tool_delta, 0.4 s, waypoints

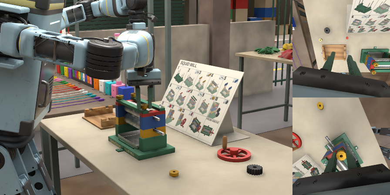R -14 359 1424, 0 100 0, -99 0 -16, 27. L -43 225 1882, 0 100 0, 28 0 -96, 38. Base. Camera 544, 0 23 97, 100 2 0

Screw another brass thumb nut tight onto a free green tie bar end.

R500500500500500500512 L500500500
